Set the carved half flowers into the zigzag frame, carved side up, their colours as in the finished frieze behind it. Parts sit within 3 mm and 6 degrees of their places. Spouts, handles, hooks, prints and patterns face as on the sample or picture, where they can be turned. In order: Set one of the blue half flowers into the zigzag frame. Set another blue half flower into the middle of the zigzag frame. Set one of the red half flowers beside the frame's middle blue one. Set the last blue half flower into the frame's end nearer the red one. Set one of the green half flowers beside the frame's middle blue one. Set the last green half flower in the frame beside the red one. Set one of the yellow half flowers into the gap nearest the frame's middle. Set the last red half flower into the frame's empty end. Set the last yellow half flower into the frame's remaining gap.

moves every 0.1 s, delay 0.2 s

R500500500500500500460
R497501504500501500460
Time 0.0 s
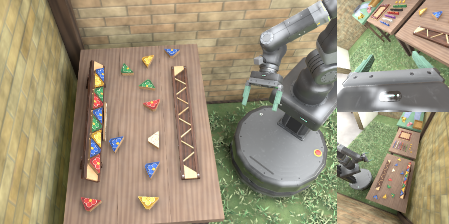C557 R579757424474550418423541549110e650652477

R493502511501503501460
R485505522502506502500
R477508534502509503477
R471510543503511503500
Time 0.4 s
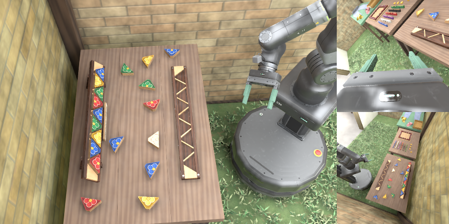C557 R577758427471551419424540552080e650652477

R469511546504512503500
R468512546504512504500
R467513547504512504500
R468513547504512503500
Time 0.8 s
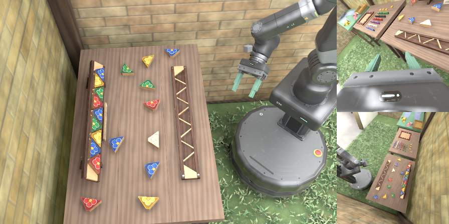C557 R565762445457553427432535565068e643652479

R468513547504512503500
R468514546504513503500
R468515547505513503500
R469515546505512502500
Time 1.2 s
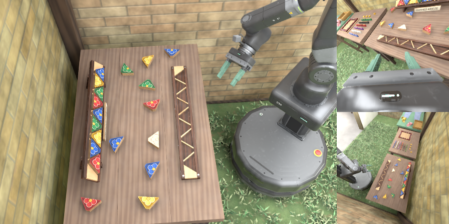C557 R550769468441554440445527579068e628655486

R469516546505512502500
R468516546505512502500
R469516546505512502500
R469516545504513502500
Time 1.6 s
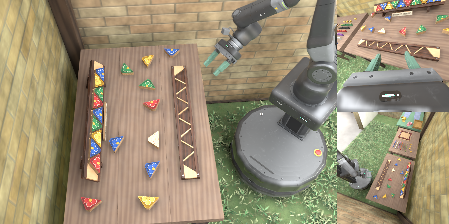C557 R538775485431555453457521588068e620658492

R469517545504513502500
R469518545505512501500
R470518545505512501500
R470518545505512501500
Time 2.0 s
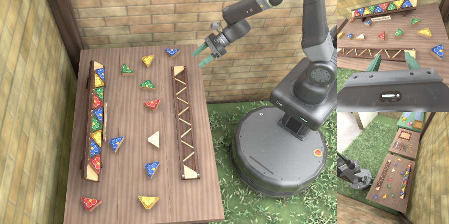C557 R525782505423556470473514595068e610664501

R470519544505512501500
R469520544505512500500
R470521544505512500500
R473521539505510500500
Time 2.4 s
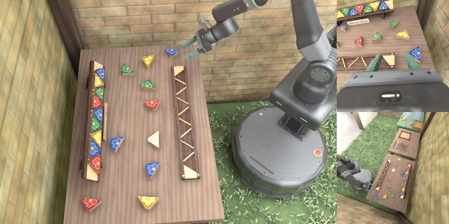C557 R512790524419557487489507599068e600672509

R478521532504509500500
R485518522503507500500
R492515512
R496509505
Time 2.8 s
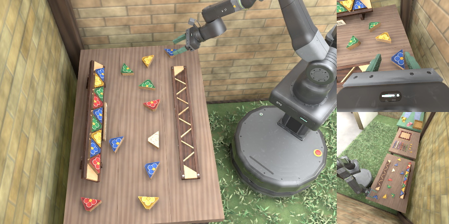C557 R501799540418558502503501600068e590682516

hold
R500500499
hold
R501500499500501500500
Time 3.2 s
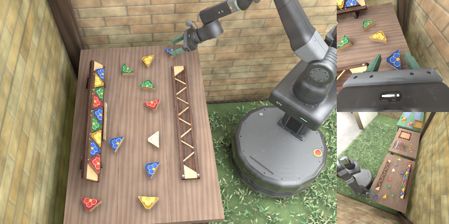C557 R499803542418558504505500600068e587686519

hold
R500499499
hold
R500502499
R499507500
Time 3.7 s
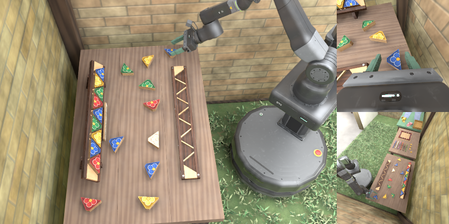C557 R499803542418558504506500600068e587686519

R497512500501500500500
R496515500
R497514499
R498509500
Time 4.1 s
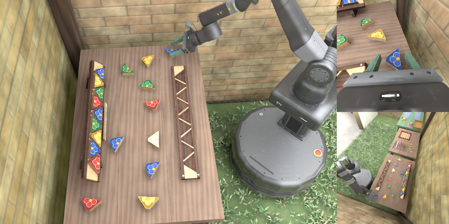C557 R498807542418558505506500600068e586688520

R499504500
R500501499
hold
R501499499500500500465
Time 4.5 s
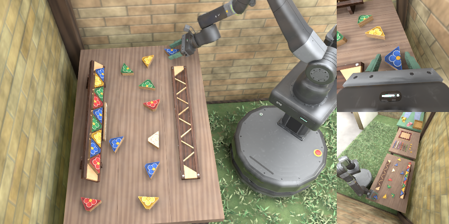C557 R497810543418558505506500600068e583692522

hold
hold
hold
hold
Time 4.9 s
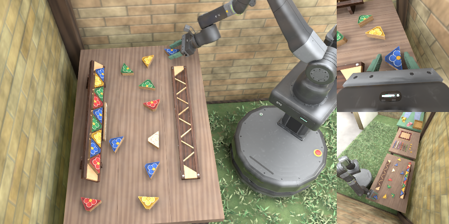C557 R497810542418558505506500600053e583692522

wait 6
R501499499
hold
hold
R501498499
R501492499
R501483497500499500500
R502474488500496500500
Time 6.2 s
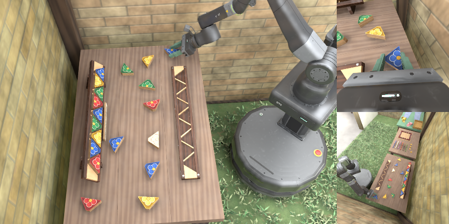C557 R497810542418558505506500600043e583691522

R504470477500492500500
R506474463500487500500
R506483453500484500500
R507491447500482500500
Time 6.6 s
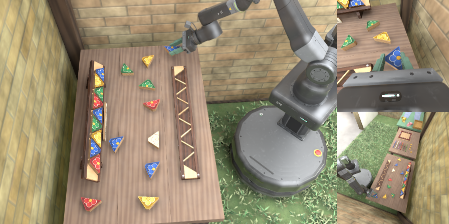C557 R498800537418558500500500600043e587684516

R507494446500481500500
R508496446500480500500
R508496446500481500500
R508497446499481500500
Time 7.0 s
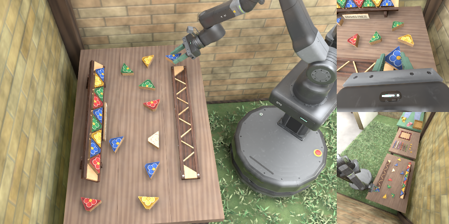C557 R501795514422558477471499596043e589679507

R507498446499481500500
R507498447500481500500
R508498447500481500500
R508499447500481500500
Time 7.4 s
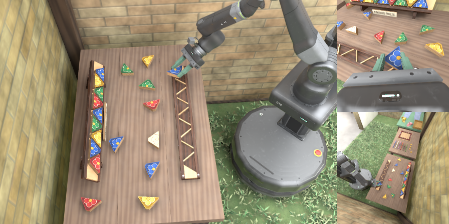C557 R504794494430558458449500586043e588678501

R508500447500481500500
R508500447500481500500
R508500447499481500500
R508501447499481500500
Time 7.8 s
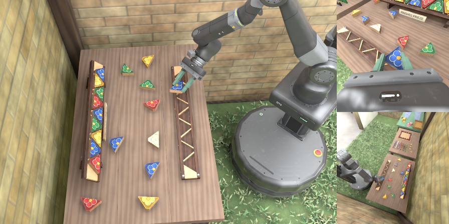C557 R507794471444558441427500569043e585678492

R508501447500481500500
R509501447500481500500
R509502447500482500500
R508503447500482500500
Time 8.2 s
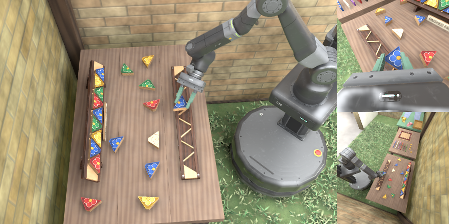C557 R510794445465558426409500543043e580681480

R508503447500481500500
R508505448499481500500
R508505450499482500500
R508507456500485500500
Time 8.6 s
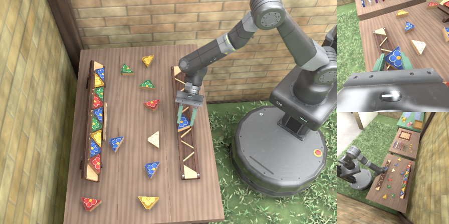C557 R514796423487558420401500516043e576686468

R506508465500488501500
R504508478499492501500
R502507489500495500500
R501504496
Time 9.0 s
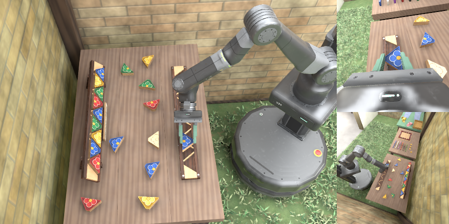C557 R516799407503558418400500497043e573691460

R501502499500500500500
hold
hold
R501499500
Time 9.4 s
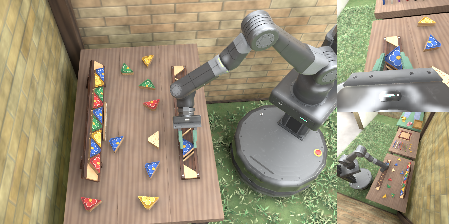C557 R516801404506558419400500492043e571694458

hold
R501500500
R501504500
R502509501
R501511501
R501511501
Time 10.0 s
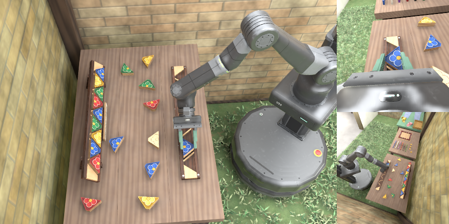C557 R516802404506558418400500493043e571694458

R501509500
R501506500
hold
hold
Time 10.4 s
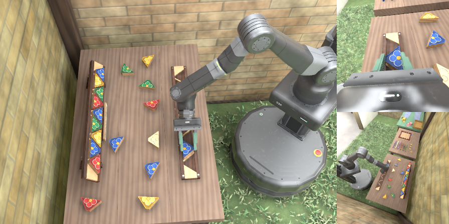C557 R517807404506558418400500493043e569697458

hold
R501500500500500500512
hold
hold
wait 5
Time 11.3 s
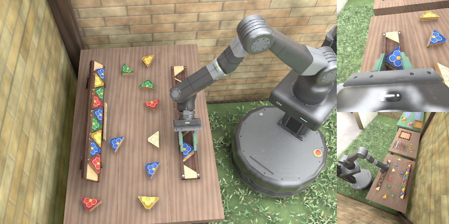C557 R517808404506558419400500493055e569697458

R500495500500500500513
R500489500
R496479497500502500500
R488471494500505500500
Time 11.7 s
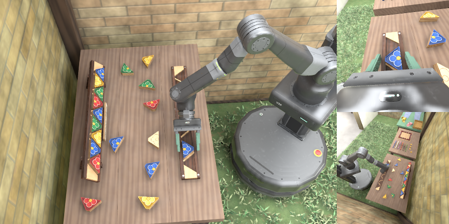C557 R516806404506558418400500493068e569696458

R477469489499509501500
R467475485499514500500
R461484482499517500500
R459492481499517501500
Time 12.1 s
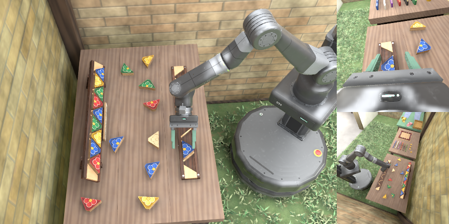C557 R509795401498557418400500502068e573692457

R458500481499517501500
R458506481498518501500
R462512483498517500500
R468518486499514500500
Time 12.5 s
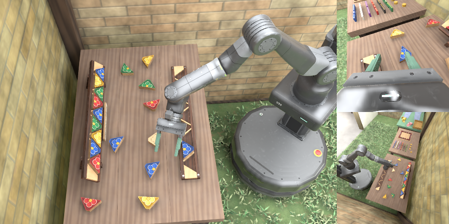C557 R491793392477556420404500527068e572694453

R477520490500510501500
R487518494500506501500
R495512498500503501500
R499506500
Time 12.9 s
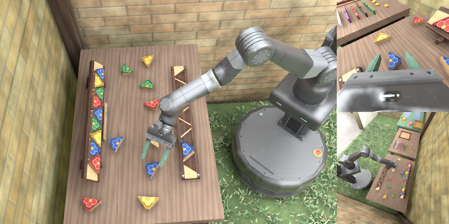C557 R479801387463555425410500544068e567704447

hold
hold
hold
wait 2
R501499501
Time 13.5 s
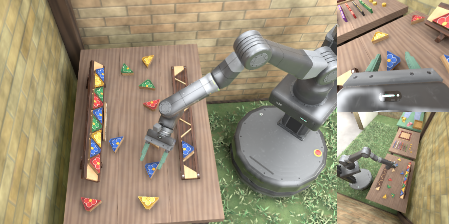C557 R478803387462555425411500545068e566705447

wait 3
R500505499
R500511498
R499515497
R499514497
R499511497
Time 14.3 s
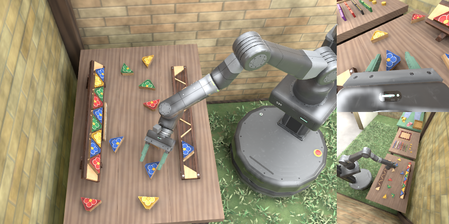C557 R478805386462555425411500545068e566707447

R500506498
hold
R501501500
hold
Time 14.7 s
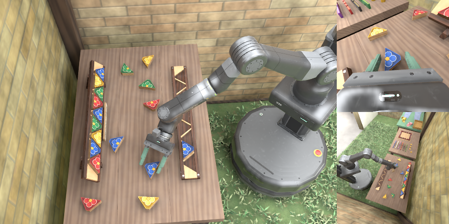C557 R477810385462555425411500545068e564710446

R501499500500501500465
hold
hold
hold
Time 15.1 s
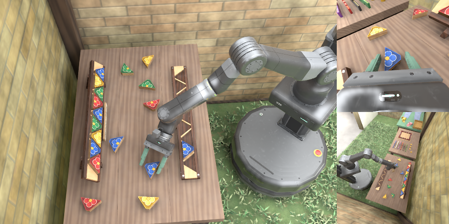C557 R477810385462555426411500546068e564711446

hold
hold
hold
hold
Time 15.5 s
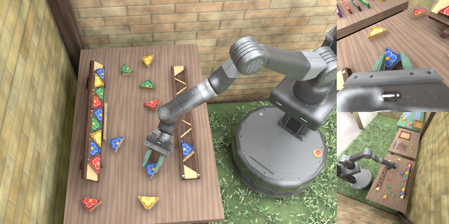C557 R477810385461555426411500546043e564710446

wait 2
R501491501
R502482503500499500500
R507473510500497500500
R512469519500495500500
R519474531500492500500
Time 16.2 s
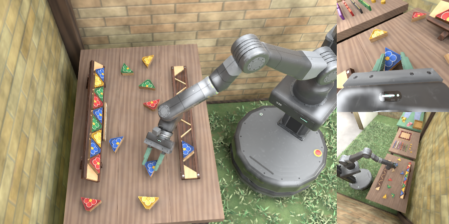C557 R478806386462555425411500545043e565708446

R525483540500489500500
R528491545500488500500
R528495546500488500500
R528498546500488500500
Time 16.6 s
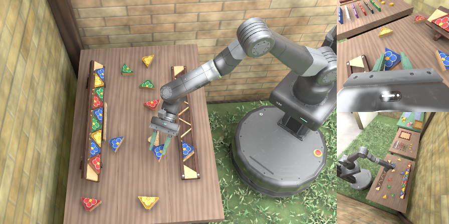C557 R487796402473555421405499532043e569697458

R528500546500487499500
R529501546500487499500
R529502547500488500500
R529503546500488500500
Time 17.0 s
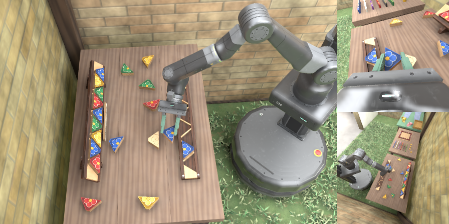C557 R497796419486555418401500517043e569694467

R528505545500488500500
R524507539500489500500
R519510531500491500500
R513510519500494499500
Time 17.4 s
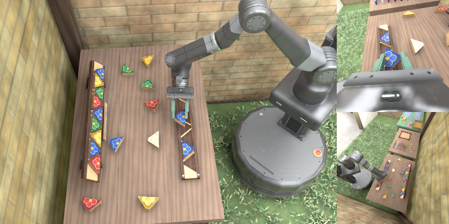C557 R509797439500555416400499500043e570693478

R508508511500497500500
R504504504
R502502501
hold
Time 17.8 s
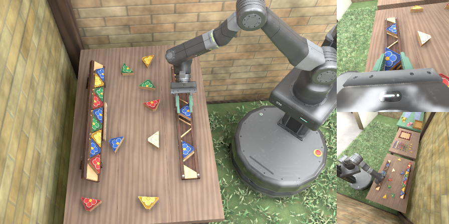C557 R514801446506554416400500493043e568695483

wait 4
R500500499
hold
hold
hold
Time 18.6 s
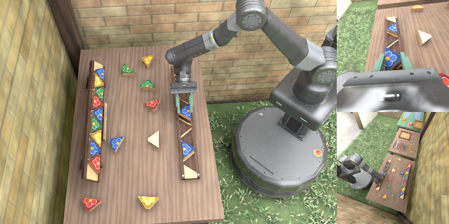C557 R513801446506555416400500493043e568695483

R501504500
R501510499
R500512499
R500511499
R500508500
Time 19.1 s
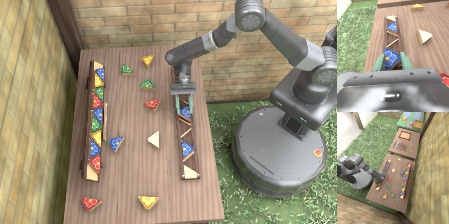C557 R513804446506554416400500493043e567697483

R501506500
hold
hold
hold
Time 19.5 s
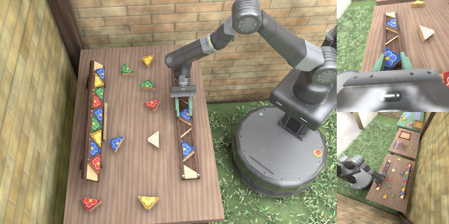C557 R513808446506555416400500493043e565700483

R501500500500500500512
hold
hold
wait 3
R500496499500501500513
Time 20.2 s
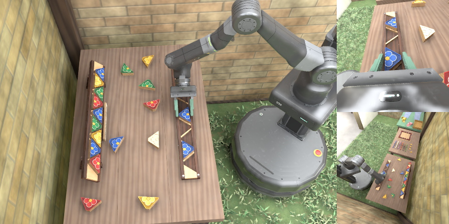C557 R513808446506555416400500493055e565700483

R500490499
R499483501500502500500
R496478503500506500500
R491479504500511500500
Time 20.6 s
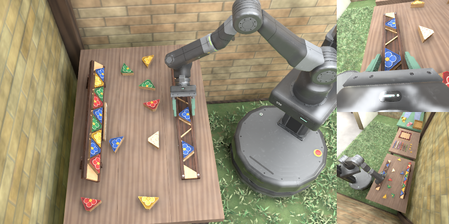C557 R513806446505555416400500494068e566698483

R487485506500515500500
R484492508500518500500
R483496508500520500500
R483497507500520500500
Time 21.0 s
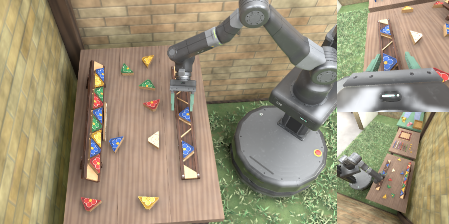C557 R508798448491555417401500511068e571691485

R483498508500520500500
R483499509500520500500
R483499509500519501500
R483500508500519501500
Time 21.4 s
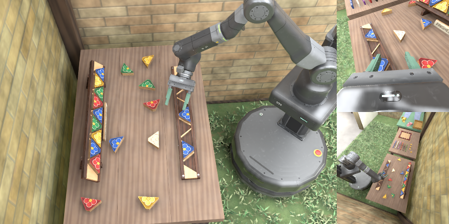C557 R502797451470555422407501536068e574688486

R483500508500520500500
R483500508501520500500
R483499508501520500500
R483500508500520500500
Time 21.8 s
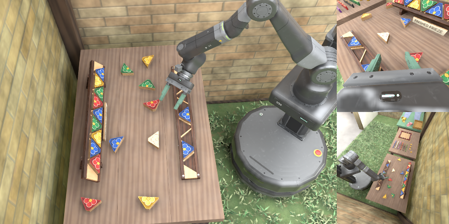C557 R494797455449554434421500561068e576686485

R483500508500520500500
R483501509500520500500
R484502509500519501500
R486505508500518500500
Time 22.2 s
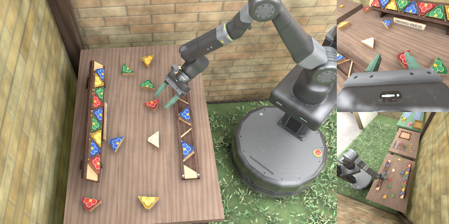C557 R485797459430555454446500584068e577685482

R488508506500515500500
R491509504500510500500
R495509503501506500500
R498506501500503501500
